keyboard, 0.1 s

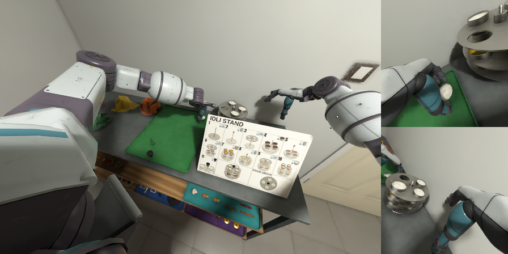R 500 434 625, -6 98 21, -27 -21 94, 119, tips 21 -14 152, 30 130 154, 6 130 154. L 82 584 728, 0 100 0, -25 0 -97, 65, tips 21 -15 153, 33 -101 155, 9 -101 155. Base. Head 42 43. Camera 628, 0 69 73, 100 0 0

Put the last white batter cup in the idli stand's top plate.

L> x1 thumb 0 -2 0 index 0 1 0 middle 0 1 0
